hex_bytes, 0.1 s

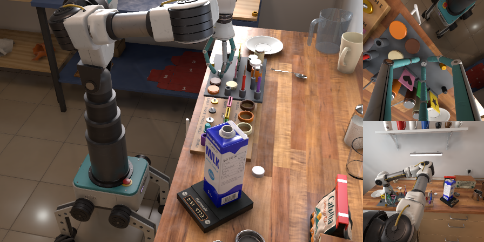R 139 837 1303, 0 100 -1, -13 1 99, 27, tips 0 -19 199, 17 10 199, -17 10 199. Base. Camera 1770, 0 63 77, 100 0 0

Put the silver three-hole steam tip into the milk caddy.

800800800800800800D8F800800800800800800800800800800800800
